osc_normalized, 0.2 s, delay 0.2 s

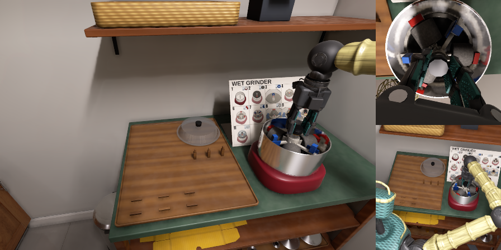R 705 -290 203, 0 0 -100, -5 -100 0, 36. Base. Head 8 34. Camera 138 11 566, 82 11 -56, 14 -99 0

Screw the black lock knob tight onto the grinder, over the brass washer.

[0.001, -0.002, -0.001, -0.001, -0.003, -0.329, 0.99, 0.000, 0.000, 0.000, 0.000, 0.000]
